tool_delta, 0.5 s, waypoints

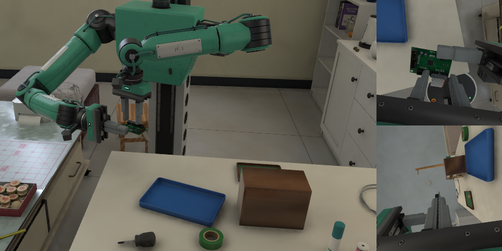R -166 559 1086, 90 -1 -43, 0 100 -1, 1. L -144 536 1126, 0 100 -1, -87 1 48, 37. Camera 717, 2 44 90, 100 -5 0

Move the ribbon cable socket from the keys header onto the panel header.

R500500497500500500499 L500497498499501500463
